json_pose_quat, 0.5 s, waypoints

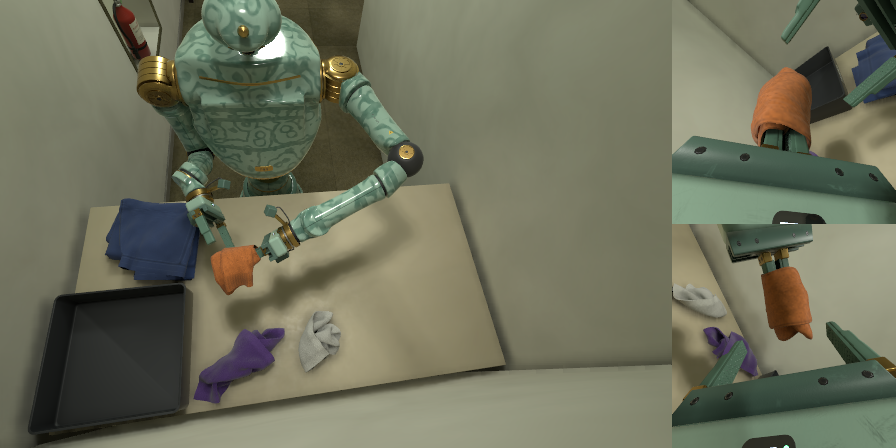R 459 -111 341, 92 38 -9, 19 -22 96, 110. L 520 -56 349, 34 -90 -27, -58 3 -82, 6. Base. Camera 807 67 1186, -40 14 -90, 13 99 10
{"right": {"position": [0.459, -0.111, 0.341], "rotation": [0.292, 0.492, 0.551, 0.607], "gripper": 0.110}, "left": {"position": [0.520, -0.056, 0.349], "rotation": [0.060, 0.355, -0.714, 0.600], "gripper": 0.006}, "base": [0.000, 0.000, 0.000]}

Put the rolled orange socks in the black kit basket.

{"right": {"position": [0.459, -0.112, 0.340], "rotation": [0.291, 0.492, 0.549, 0.609]}, "left": {"position": [0.521, -0.057, 0.349], "rotation": [0.059, 0.354, -0.715, 0.600], "gripper": 0.004}}
